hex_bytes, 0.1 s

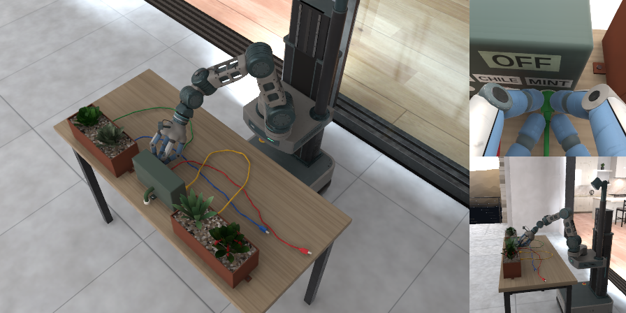R -287 1357 1067, -47 70 -54, -21 51 84, 18, tips 0 -19 159, 17 0 158, 0 18 157, -17 0 157. Camera 1415, -1 78 62, 100 1 0

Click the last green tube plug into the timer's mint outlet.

8007FF800800800800D24800800800800800800800800800800800800
